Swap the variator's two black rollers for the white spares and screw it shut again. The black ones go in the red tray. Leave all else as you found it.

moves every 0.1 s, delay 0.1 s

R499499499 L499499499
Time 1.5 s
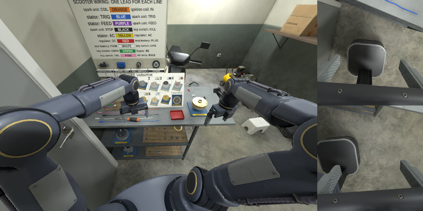C545 R579621336500600500596500529110e569538262 L470621342500600500596500529110e439543272 E483544

B503498497
B509492488
B518483475
B527474462
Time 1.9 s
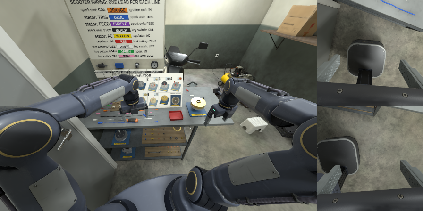C545 R579620336500600500596500529110e569538262 L471621343500600500596500529110e439544272 E483544

B535467453
L501500500 B542460443
B545456437
B547454433
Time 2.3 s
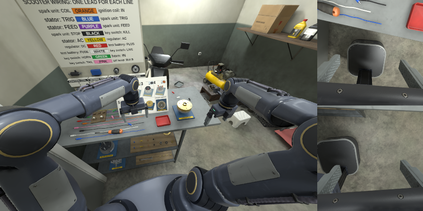C545 R579621336500600500596500529110e570538262 L470621342500600500596500529110e440544273 E483544

B548453433
B547454434
B543457439
R500499497 B539462445
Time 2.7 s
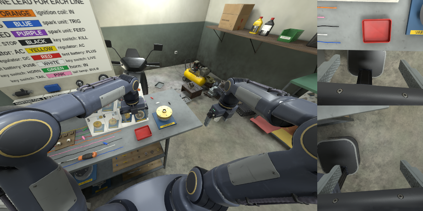C545 R579621335500600500596500529110e567538260 L470621342500600500596500529110e437543268 E483544

B533469454
B525477465
B516485478
hold
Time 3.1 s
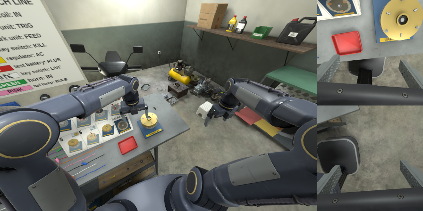C545 R579621335500600500596500529110e568538260 L470621341500600500596500529110e438543270 E483544

hold
hold
hold
hold
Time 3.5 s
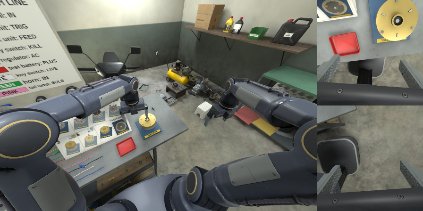C545 R579620335500600500596500529110e569538261 L470621342500600500596500529110e439543273 E483544

hold
hold
hold
E509504
E532514
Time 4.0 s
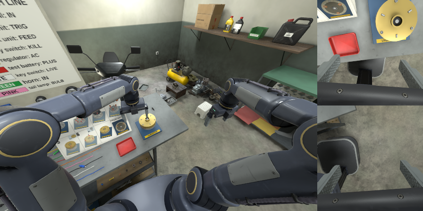C545 R579621336500600500596500529110e569538262 L470621342500600500596500529110e439544273 E483544

E565527
E594540
E609546
E602543
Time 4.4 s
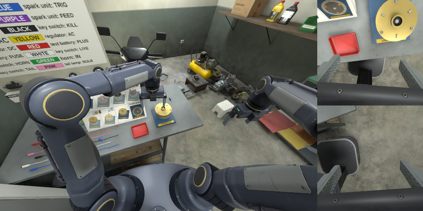C552 R605618313500600500600500503110e576536244 L501619348500600500600500503110e453541289 E499551

E574531
hold
hold
hold
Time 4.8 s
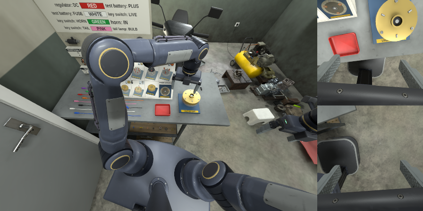C559 R625616279500600500596500472110e577533223 L537616344500600500596500472110e474539302 E516558

hold
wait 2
R498500500500501500460 L497500499500500500460
R494501506500505500460 L490502499500502500460
R487502513500509500460 L479504500500505500460
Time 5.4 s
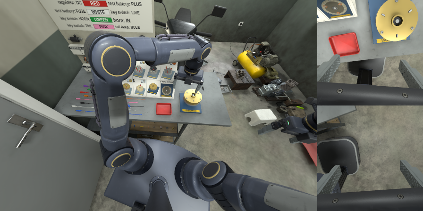C559 R626616278500600500596500471110e577533222 L538616344500600500596500471110e474538303 E517559

R479503523500516500500 L464506501500508500500
R471505531500523500460 L451510501500511500500
R465508539500529500460 L441512501500514500460
R462508543500531500460 L437513501500515500460
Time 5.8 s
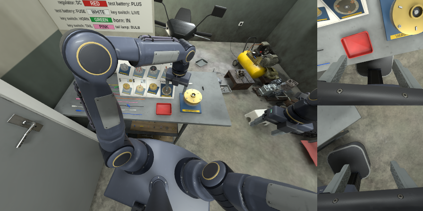C559 R616618289500600500584500446070e580533224 L522620344500600500591500459077e465536301 E517559

R460509546501533500460 L434514502500515500460
R460509546501534499460 L434514503500515500473
R461509545501534500467 L435514504500515500500
R461508545501534500500 L435514505500516500500
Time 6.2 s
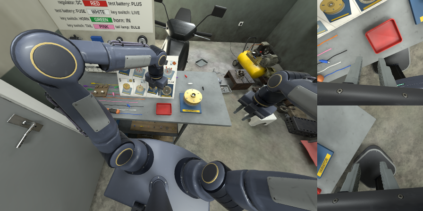C559 R600622308501600500551499414028e588535234 L496626345500600500580500440029e448534294 E517559

R461508545500533500500 L436514506500516501500
R461509545500533500500 L436513508500515501500
R462509545501534500500 L437514509500515500500
R462509544501533500500 L437514510500515500500
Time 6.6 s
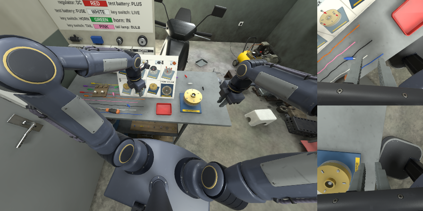C559 R584626327500600499506499400017e593539253 L469632348500600500565500424029e439535288 E517559

R461509545501534500500 L436514512501516501500
R462509544501533500500 L436513514501516501500
R467507539501529500500 L439513515500516500500
R472506533501525500500 L439514517500515500500
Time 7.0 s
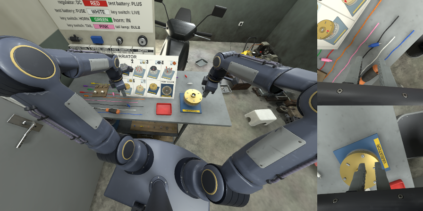C559 R570629344500600499464499407017e588543273 L446637353500600500548500412029e436536288 E517559

R479505525501519500500 L440514520501515501500
R486503516501512500500 L441514522501516501500
R494501507501506500500 L441514524501516501500
L443513526500515501500
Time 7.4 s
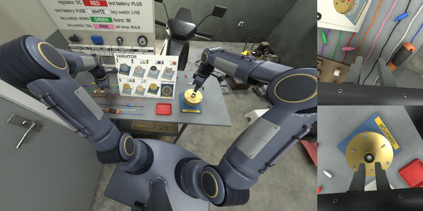C559 R561632356501600500439500421017e581548284 L418644363501600500525500403029e433540298 E517559

L449512526500514500500
L457511525501513500500
L468508519501510501500
L480504513501506501500
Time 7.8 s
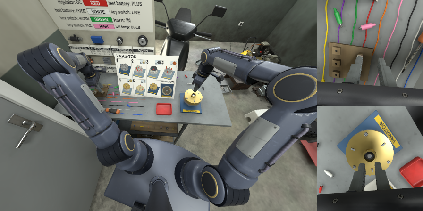C559 R560632356501600500438500421017e581548284 L397650373501600500506500400029e426550310 E517559

L492501506501503500500
hold
hold
hold
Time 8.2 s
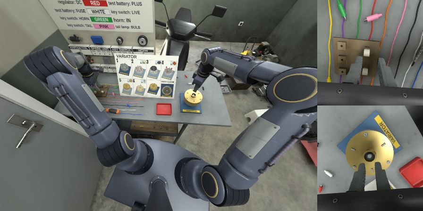C559 R561632356500600500438500421017e581548284 L393651376501600500502500400029e423554314 E517559

hold
L501498499
R501499498 L502497498
hold
R502499498
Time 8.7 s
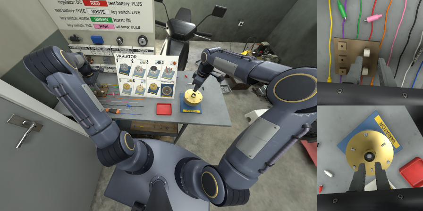C559 R561632356501600500438500421017e581548284 L394650376501600500502500400029e424554313 E517559

hold
hold
R494504496500495500500
R487511492500489500500e502503503
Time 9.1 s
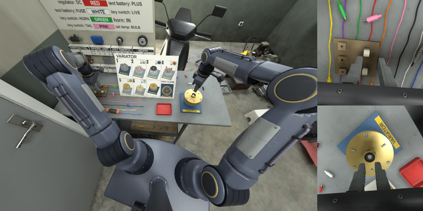C559 R561632356500600500438500421017e581547284 L394650376500600500502500400029e424554313 E517559

R479519488500482500500
R477523486500478500500
R479522488500481501500
R486518492500487501500
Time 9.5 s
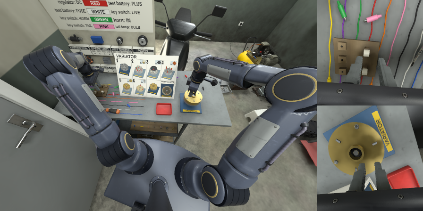C559 R552640351501600500461500408017e581548285 L394650376501600500502500400029e424554313 E517559

R494515496
R499512498500498500500
R501507499
R501503499500500500483
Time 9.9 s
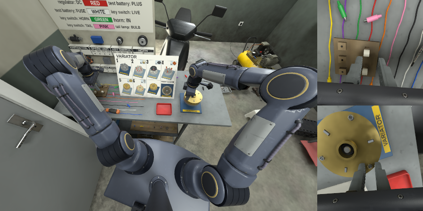C559 R549646350500600500469500405017e581550288 L394650376500600500502500400029e424554313 E517559

hold
hold
hold
hold
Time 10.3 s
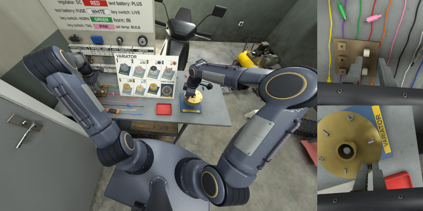C559 R550647350500600500469500405008e581550288 L394650376500600500502500400029e424554313 E517559

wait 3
R501499499500475500500
R501499498500450500500
R501499498500438500500e518511504
R501499498500438500500
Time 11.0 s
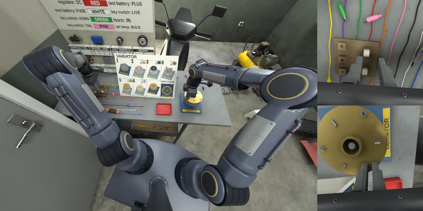C559 R550646350500600500503500400007e583552289 L394650375501600500502500400029e424554313 E517559

R501499498500439500500
R501499498500438500500
R501499498499438500500e515513505
R501499498499438500500
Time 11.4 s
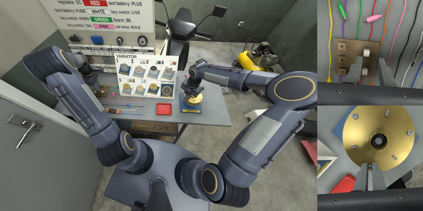C559 R550647350500600501580500440007e589556290 L394650375501600500502500400029e424554313 E517559

R501499498499438500500
R501499498500438500500e513514505
R501499498500438500500
R501499498500437500500
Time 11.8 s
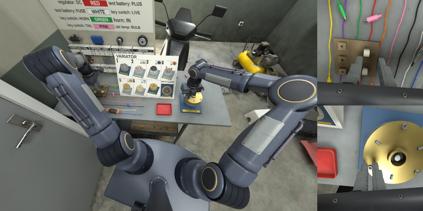C559 R550647350500600500597500524007e595561291 L394651375501600500502500400029e424554313 E517559

R501499498500439500500e510515505
R501499498500438499500
R501499498500438499500
R501499498500437500500e510516506
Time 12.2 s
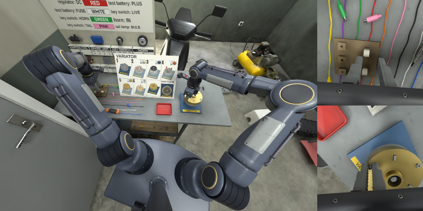C559 R549646350500600500541500591007e600566293 L394650375501600500502500400029e424554313 E517559

R501499498499438500500
R501499498499439500500
R501499498500437500500e507517505
R501499499500437500500
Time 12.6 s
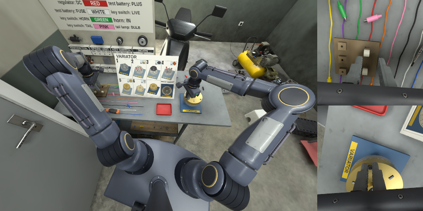C559 R549647350500600500465500593007e603573295 L394651375500600500502500400029e424554313 E517559

R501499499500438500500
R501499499500443500510e505514505
R501499499500463500509
R501499499500485500500
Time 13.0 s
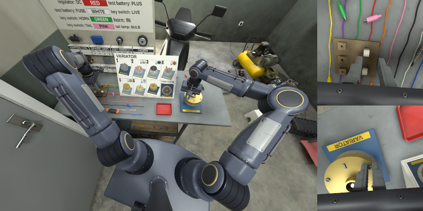C559 R550646350500600500402500522007e606578296 L394650375501600500502500400029e424554313 E517559

hold
R500499498500504500500
R500498498500525500500
R500498499501547500500e496490497
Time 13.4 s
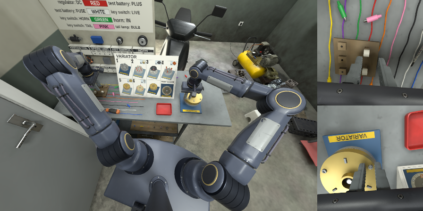C559 R550646350500600500400500509016e606579297 L394650375500600500502500400029e424554313 E517559

R500498499501558500500
R500499498500561500500
R501499499500561500500e493487497
R501499499500560500500
